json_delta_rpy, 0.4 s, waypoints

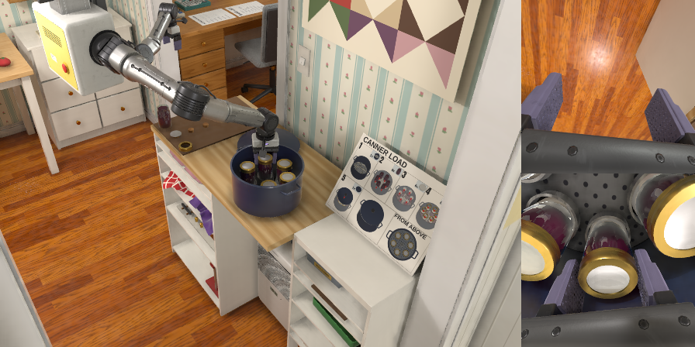R 364 -643 954, 0 0 -100, -80 59 0, 57. L 595 339 1024, 0 0 -100, 0 -100 0, 94. Base. Camera -654 -1792 2083, 52 60 -62, 76 -66 0

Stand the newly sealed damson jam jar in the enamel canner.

{"right": {"position": {"x": 0.8, "y": 0.0, "z": -3.9}, "rotation": {"roll": -0.1, "pitch": 0.0, "yaw": -0.5}, "grip": 0.76}, "left": {"position": {"x": -0.1, "y": -0.9, "z": -0.3}}, "base": {"forward": 0.0, "left": 0.1, "turn_left": 0.0}}
